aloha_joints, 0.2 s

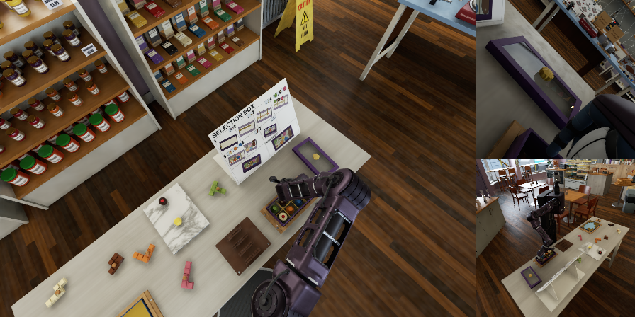R joints 49 103 -109 107 39 -65 147, 125 -590 58, -9 -8 -99, -36 -93 11, 6, tips 12 25 105, 13 53 106, 5 36 62, -8 34 55, -18 33 50. Torso joints 770. Base. Camera 152 -210 1008, 26 -35 -90, -88 -48 -6
[0.854, 1.800, -1.901, 1.862, 0.679, -1.127, 2.562, 0.08, 0.012, 0.025, 0.105, 0.013, 0.053, 0.106, 0.005, 0.036, 0.062, -0.008, 0.034, 0.055, -0.018, 0.033, 0.050, 0.770, 0.000, 0.000, 0.000]

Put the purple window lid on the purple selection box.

[0.890, 1.880, -1.870, 1.968, 0.685, -1.197, 2.523, 0.08, 0.012, 0.026, 0.105, 0.012, 0.053, 0.106, 0.005, 0.036, 0.061, -0.008, 0.034, 0.055, -0.017, 0.033, 0.049, 0.770, 0.000, 0.000, 0.000]
